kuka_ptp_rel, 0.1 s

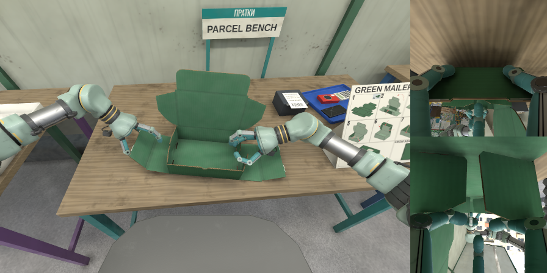R joints 49 46 -60 93 -75 64 29, 490 -93 94, 0 90 -43, -88 20 43, 38, tips 0 -28 132, 16 18 130, -25 14 133. L joints 71 49 -78 85 -96 83 31, 527 210 74, -3 -55 -84, 89 36 -27, 90, tips 0 54 146, 46 -26 146, -45 -26 147. Torso joints 356. Base. Head 0 48. Camera 103 1 589, 67 0 -75, 0 -100 0

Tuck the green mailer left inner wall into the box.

R: GRIP(41.9)
L: PTP_REL {A1 0.83, A2 -0.49, A3 0.17, A4 2.05, A5 -1.00, A6 -0.25, A7 2.87}
L: GRIP(89.4)
